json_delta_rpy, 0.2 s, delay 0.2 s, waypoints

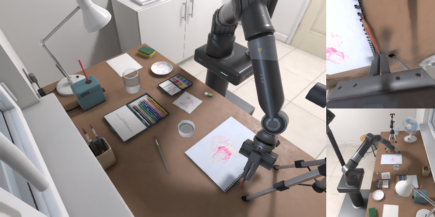R 544 567 34, 48 15 -87, -15 99 9, 7. Camera 962 636 754, -40 -53 -74, -78 63 -3

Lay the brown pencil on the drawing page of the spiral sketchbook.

{"arm": {"position": {"x": -10.4, "y": -68.7, "z": 5.0}, "rotation": {"roll": 0.2, "pitch": -0.1, "yaw": -0.4}, "grip": 0.00}}
